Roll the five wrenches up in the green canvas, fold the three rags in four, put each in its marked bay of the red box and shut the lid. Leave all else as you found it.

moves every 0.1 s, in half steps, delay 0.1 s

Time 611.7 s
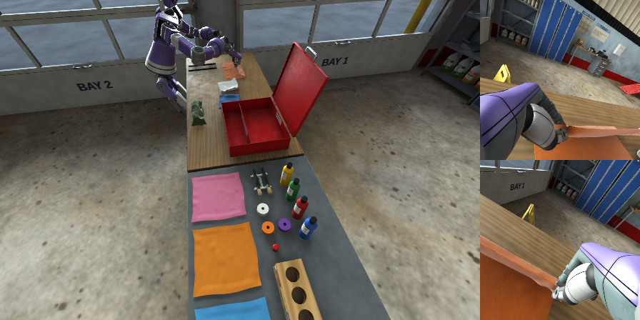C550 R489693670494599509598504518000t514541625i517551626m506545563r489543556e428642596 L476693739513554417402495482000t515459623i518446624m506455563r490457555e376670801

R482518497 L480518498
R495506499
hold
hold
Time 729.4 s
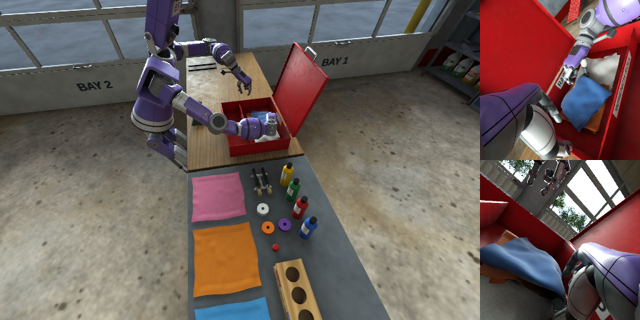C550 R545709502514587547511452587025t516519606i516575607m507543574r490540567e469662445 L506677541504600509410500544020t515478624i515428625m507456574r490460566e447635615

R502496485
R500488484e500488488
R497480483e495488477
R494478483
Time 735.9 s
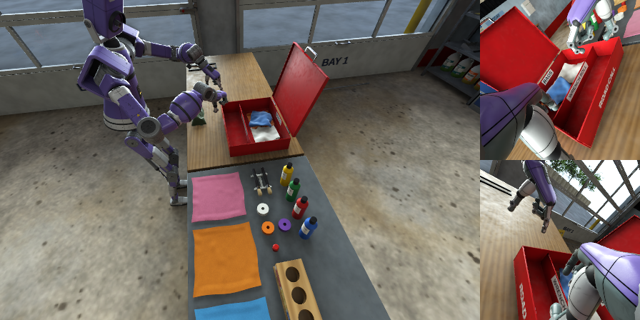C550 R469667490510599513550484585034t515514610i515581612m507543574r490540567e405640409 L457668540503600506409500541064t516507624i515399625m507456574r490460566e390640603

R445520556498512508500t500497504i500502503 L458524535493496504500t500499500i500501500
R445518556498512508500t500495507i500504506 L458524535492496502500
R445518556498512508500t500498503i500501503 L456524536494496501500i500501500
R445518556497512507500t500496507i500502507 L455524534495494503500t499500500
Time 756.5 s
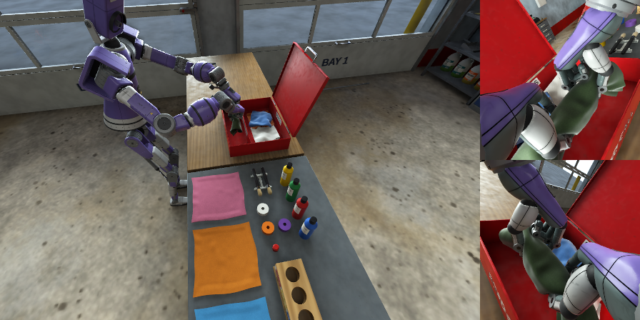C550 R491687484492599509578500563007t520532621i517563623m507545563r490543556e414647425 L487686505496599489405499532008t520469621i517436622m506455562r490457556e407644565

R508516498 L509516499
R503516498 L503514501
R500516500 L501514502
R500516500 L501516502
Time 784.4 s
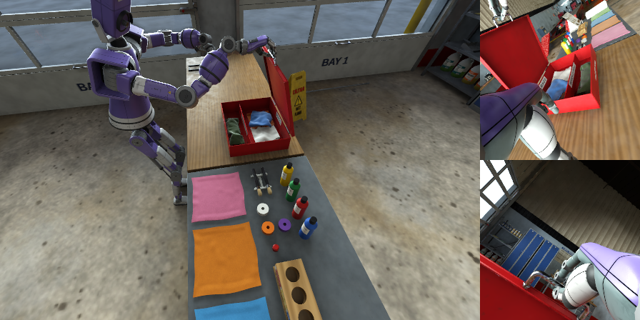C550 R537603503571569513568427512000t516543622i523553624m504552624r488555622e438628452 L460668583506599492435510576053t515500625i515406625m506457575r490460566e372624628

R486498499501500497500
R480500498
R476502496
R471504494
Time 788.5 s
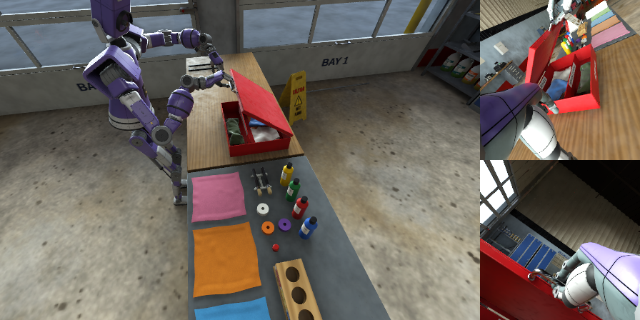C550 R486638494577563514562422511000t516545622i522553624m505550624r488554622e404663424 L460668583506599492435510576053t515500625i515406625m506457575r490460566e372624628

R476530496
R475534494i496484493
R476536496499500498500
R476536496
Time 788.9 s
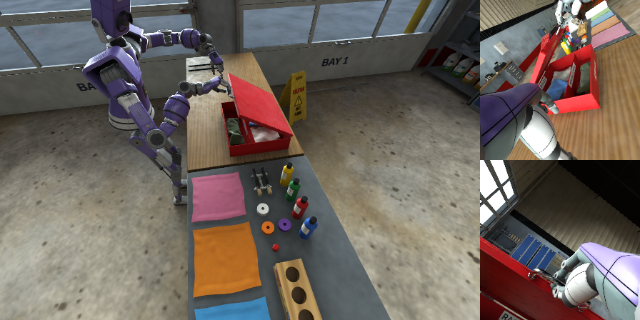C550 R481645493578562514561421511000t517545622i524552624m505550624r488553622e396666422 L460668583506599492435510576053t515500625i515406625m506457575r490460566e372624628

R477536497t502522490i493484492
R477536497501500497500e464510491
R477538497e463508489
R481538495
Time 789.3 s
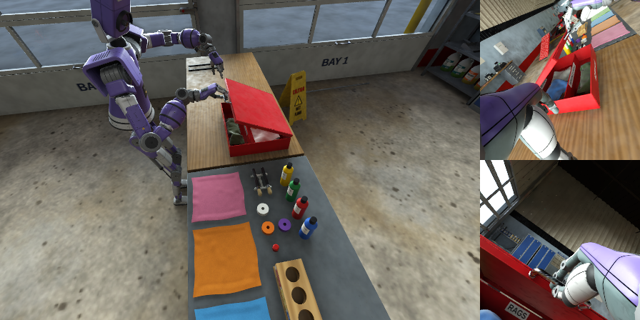C550 R478653492578561514560420511000t517545622i525551624m505549623r488553622e388669421 L460668583506599492435510576053t515500625i515406625m506457575r490460566e372624628

R482540497
R484540496499500498500t504522489i496482491m500496498
R484540496
R485540495502500499500t502522489i497482491
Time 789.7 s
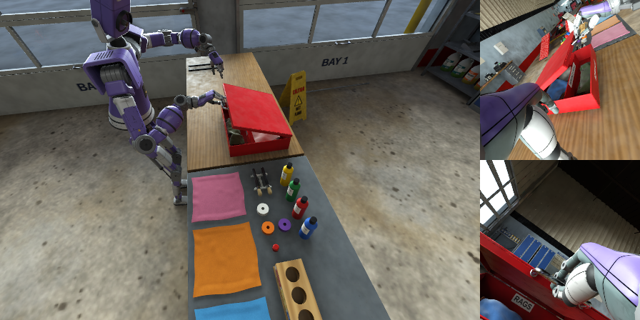C550 R473663492579560514558420511000t516545623i523552625m505549623r488553622e380671420 L460668583506599492435510576053t515500625i515406625m506457575r490460566e372624628

R488542496502500499500i500483492
R488542496e473506502
R490540495499500498500r500499500e476506503
R491540496501500497500i503486494e475508506
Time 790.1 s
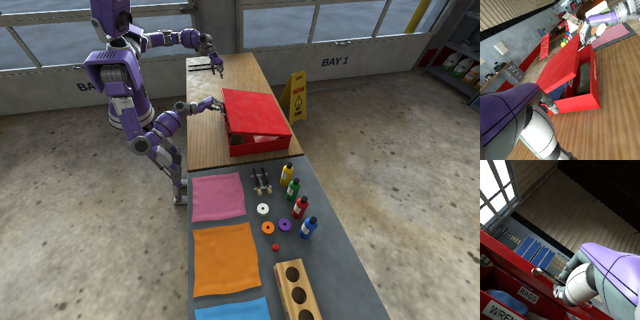C550 R470672491580559514558419511000t515545623i517553625m505549623r488553622e373673421 L460668583507599492435510576053t515500625i515406625m506457575r490460566e372624628

R492540495e476508507
R495536496r500498499e482506509
R495532496i499485493e484504508
R496530498e488504507
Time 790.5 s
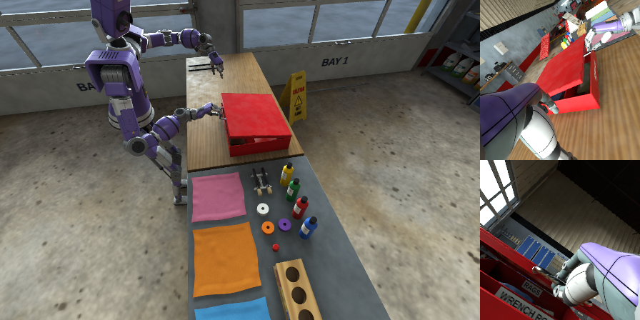C550 R469681491580558515557418511000t516546622i522553625m505549623r488552622e368675422 L460667583507599492435510576053t515499625i515406625m506457575r490460566e372624628

R497526499r500499500e491504505
R497522499499500498500e494504506
R497516499t503521489i495485493e496502505
R498512501r500498500e498502504
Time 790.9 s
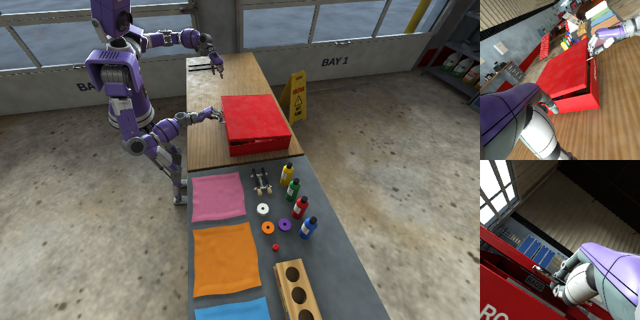C550 R468687490580558515557418511000t516546622i524552625m505549623r488551621e366676424 L460668583506599492435510576053t515499625i515406625m506457575r490460566e372625628

R499510498e498502504
R499506498502500499500t504521489i503485493r500498499e498500501
Rr500497499
hold
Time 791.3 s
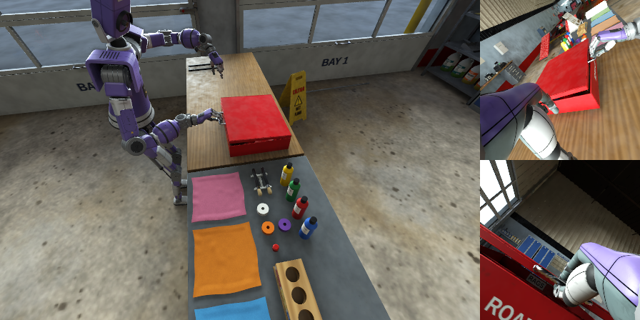C550 R468690491581557515556418511000t515546622i518554625m505549623r488551622e365676424 L460668583507599492435510576053t515500625i515406625m506457575r490460566e372624628

hold
Rr501497499
hold
Ri498485493
R502498499
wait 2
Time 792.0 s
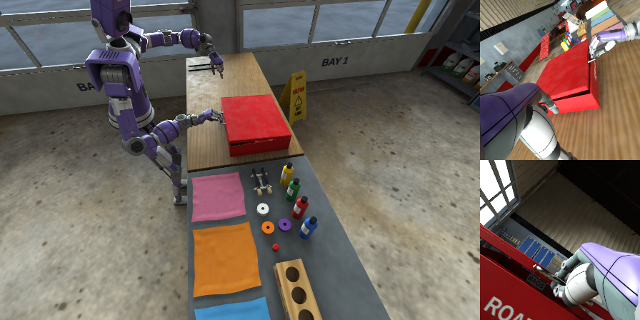C550 R468690490581556515555417510000t516547622i524552625m505548623r488549622e365676424 L460668583507599492435510576053t515500625i515406625m506457575r490460566e372624628

R500500500i496485493
R499502498
R499506498t503520490
R499508498
R497508499i499485493r500496498
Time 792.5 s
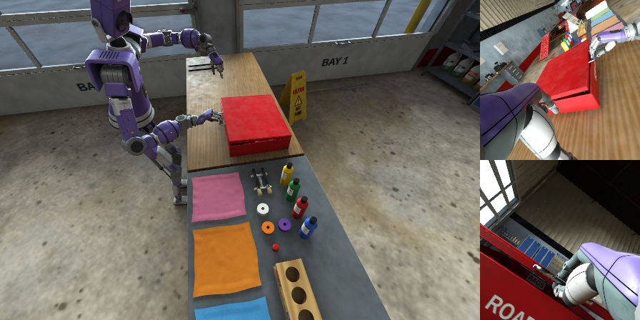C550 R468691490581556515555417511000t515547622i520554625m505549623r488549622e365676425 L460668583507599492435510576053t515500625i515406625m506457575r490460566e372624628

R497508499
R500508500
R499504498
R499502498
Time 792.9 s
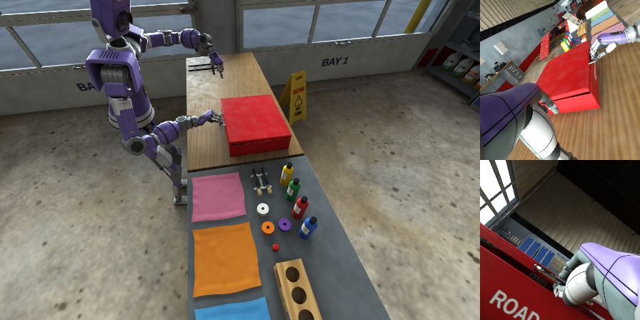C550 R468692490581557515556418511000t515547622i518554625m505549623r487548621e365677425 L460668583507599492435510576053t515499625i515406625m506457575r490460566e372624628

R499502498
R497504499
hold
R499504498
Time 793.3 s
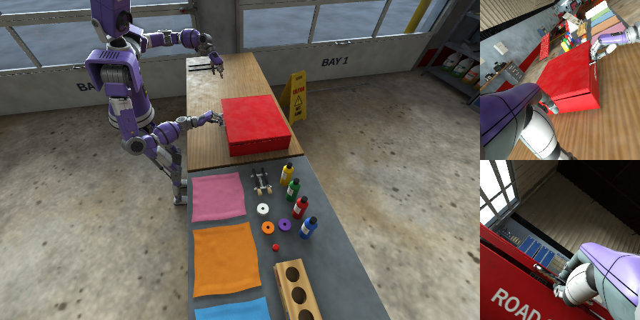C550 R468693490581557515556417511000t515547622i518554625m505549623r487548621e365677425 L460668583507599492435510576053t515500625i515406625m506457575r490460566e372624628

R499504498
hold
R499502498
R499504498
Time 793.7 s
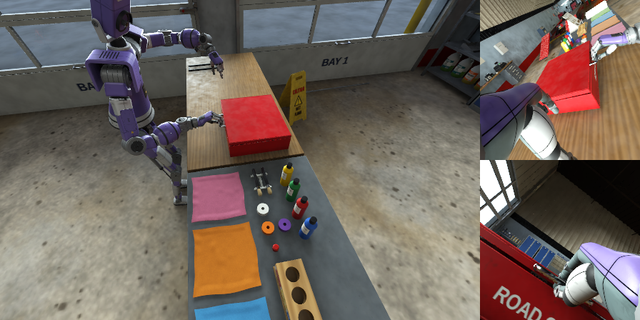C550 R468694490581556515555417511000t515547622i518554625m505549623r487548621e365677425 L460668583507599492435510576053t515500625i515406625m506457575r490460566e372624628

R497504499
R497504499
hold
R499502498
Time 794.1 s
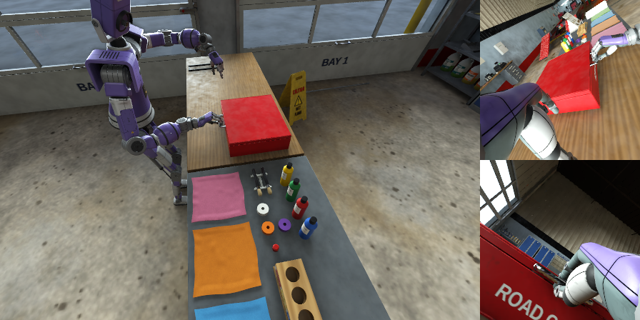C550 R468695490581556515555417511000t515547622i518554625m505549623r487548621e365677426 L460668583507599492435510576053t515500625i515406625m506457575r490460566e372624628

R499504498
R497504499
R497504499
hold
hold
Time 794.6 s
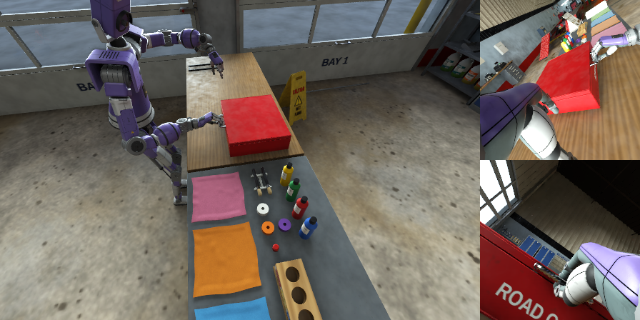C550 R468696490581556515555417511000t515547622i518555625m505549623r487549621e365677426 L460668583506599492435510576053t515500625i515406625m506457575r490460566e372624628

hold
Rt503513494i501487495m500499499r501500499
R497500499t501499500i502497498m499506501r499507501
Rt501491503i502501500m499507502r499508500
R497498499t500485503i501507500m500510502r499513501
Rt500491502i501504500m500505501r501505500
R497496499t500491500i501507500m500507500r501507500
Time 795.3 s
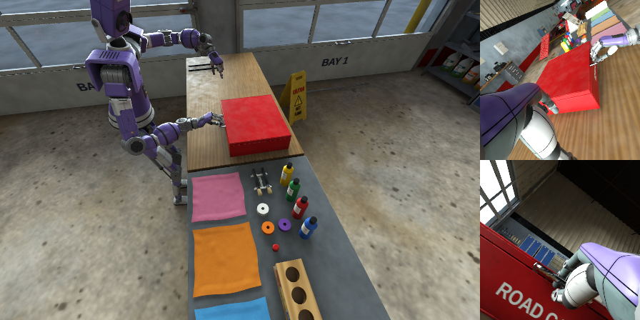C550 R467695490581557515556418510007t515537624i521559625m504558625r486560622e364677426 L460668583507599492435510576053t515500625i515406625m506457575r490460566e372624628

R496496500t500498500i500501500m500502500r501500500
R496496500t500494500i500505500m500506500r500505500
R496498500t500497500i500502500m500503500r500502500
R497498499t500494500i500506500m500506500r500506500
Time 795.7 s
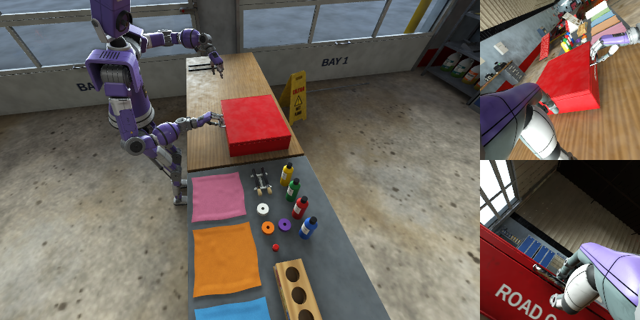C550 R467695490581557515556418510017t515531624i521563625m504563625r487564622e364677425 L460668583507599492435510576053t515500625i515406625m506457575r490460566e372624628

R495496499t500497500i500502500m500502500r500502500
R489490497t500496500i500503500m500503500r500503500
R482486497i500502500m500502500r500502500
R479486496
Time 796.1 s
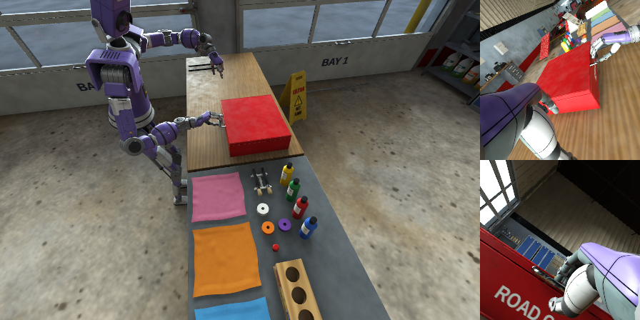C550 R465693490581556515556417511026t515526624i521567625m504567625r487568622e363676424 L460668583507599492435510576053t515500625i515406625m506457575r490460566e372624628

R479486496t500498500i500502500m500502500r500502500
R479484496m500501500
R479486496t500497500i500503500m500503500r500503500
R477488493t501496500i500504500m500504500r500504500
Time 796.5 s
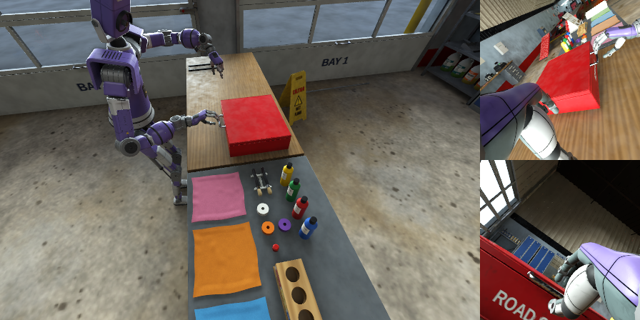C550 R460690489581557515556418510030t514524624i521569625m504569625r487570622e359675422 L460668583507599492435510576053t515499625i515406625m506457575r490460566e372624628

R475490489i500503500m500503500r500503500
R477490488t500493500i500506500m500506500r500506500
R477490488501500502500t500497500i500502500m500502500r500502500e488486479
R474492488t500493500i500507500m500507500r500507500e488484479
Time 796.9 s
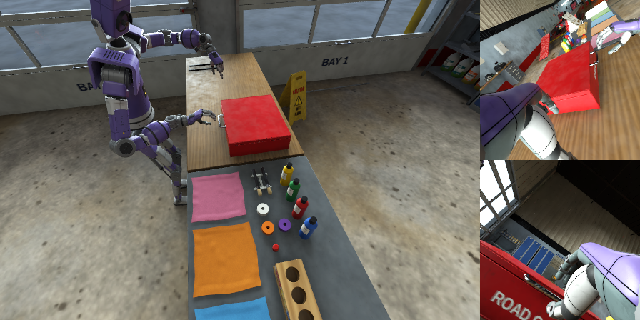C550 R454688486581557515556418510042t515518624i521575625m504575625r487576622e355673419 L460668583507599492435510576053t515500625i515406625m506457575r490460566e372624628

R474492488t500498500i500502500m500502500r500502500
R476490487t500493500i500507500m500507500r500507500
R477492488498500501500t500498500i500502500m500502500r500502500
R475492489t500493500i500506500m500507500r500507500
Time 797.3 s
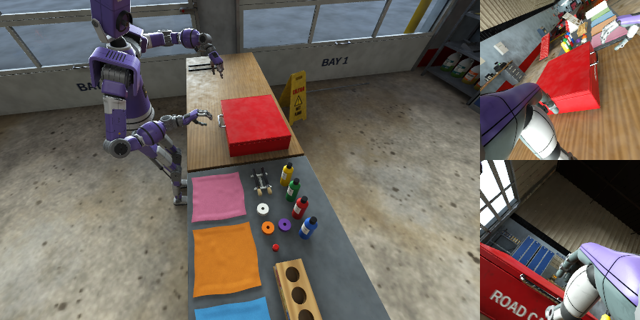C550 R449686484581557515556418510053t515513624i521581625m504581625r487581622e352669414 L460668583507599492435510576053t515500625i515406625m506457575r490460566e372624628

R475490489t500498500i500502500m500502500r500502500
R476490487501502502500t500493500i500506500m500506500r500506500
R477492488t500498500i500502500m500501500r500501500
R487496494t500493500i500507500m500506500r500506500
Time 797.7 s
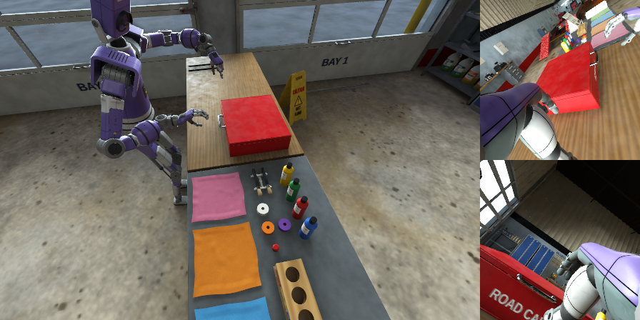C550 R443684481580558514558419510063t515508624i521586625m504586625r487587622e348665411 L460668583507599492435510576053t515500625i515406625m506457575r490460566e372624628

R496498498t500490500i500510500m500510500r500510500
Rm500510500
hold
hold
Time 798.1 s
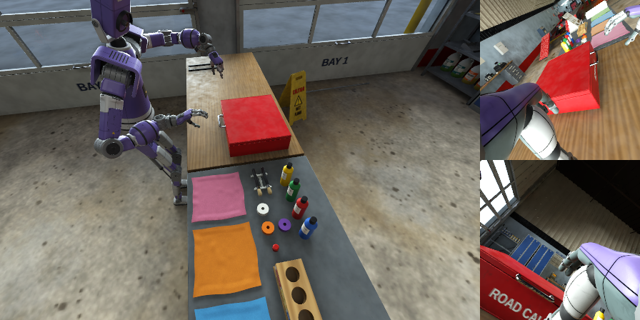C550 R442683480580558514558419510083t515498624i521596625m504596626r487596622e347664410 L460668583507599492435510576053t515500625i515406625m506457575r490460566e372624628

Rt500498500i500503500m500502500r500503500
Rt500497500m500503500
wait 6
R500502500
hold
hold
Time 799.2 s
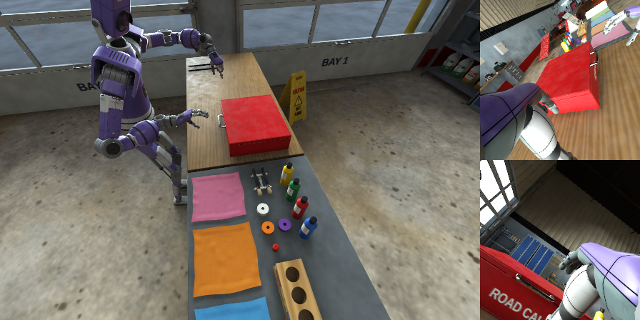C550 R442683480580558514558419510090t515494624i521599625m504600625r487599622e347664410 L460668583507599492435510576053t515500625i515406625m506457575r490460566e372624628

hold
hold
hold
hold
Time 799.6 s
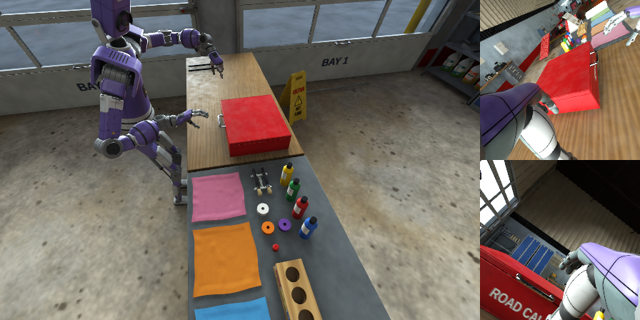C550 R442683480580558514558419510090t515494624i521599625m504600625r487599622e347664410 L460668583507599492435510576053t515499625i515406625m506457575r490460566e372624628

hold
hold
hold
hold
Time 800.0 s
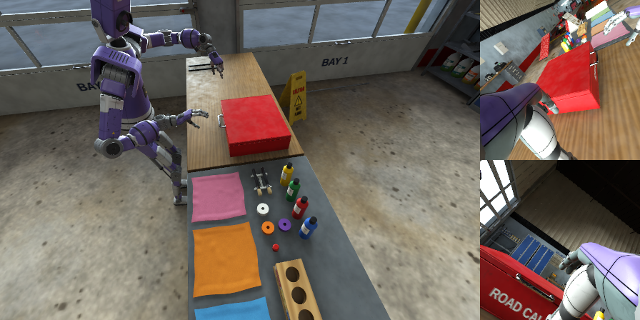C550 R442683480580558514558419510090t515494624i521599625m504600625r487599622e347664410 L460668583507599492435510576053t515500625i515406625m506457575r490460566e372624628

done
